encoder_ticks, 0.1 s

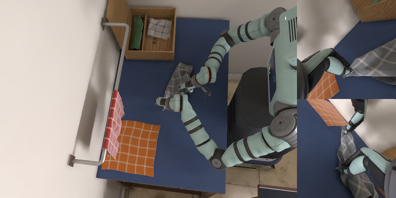R joints 42 21 -51 111 45 -111 97, 451 -12 34, 0 4 -100, 99 11 0, 0, tips 11 31 105, 14 42 105, 3 42 105. L joints 49 29 -39 97 55 -89 73, 559 68 64, -2 -14 -99, -99 17 0, 0, tips 12 -29 106, 15 -41 105, 2 -42 106. Torso joints 227. Base. Camera 453 565 1364, 13 -37 -92, -99 -12 -9
2531,2291,1471,3316,2564,786,3153,0,11,31,105,14,42,105,3,42,105,2607,2378,1609,3150,2673,1033,2874,0,12,-29,106,15,-41,105,2,-42,106,227,0,0,2048

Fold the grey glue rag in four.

2542,2315,1491,3340,2598,793,3118,0,14,46,99,16,31,100,4,37,102,2605,2387,1620,3174,2678,1016,2891,0,14,-48,99,16,-31,101,3,-35,103,227,0,0,2048
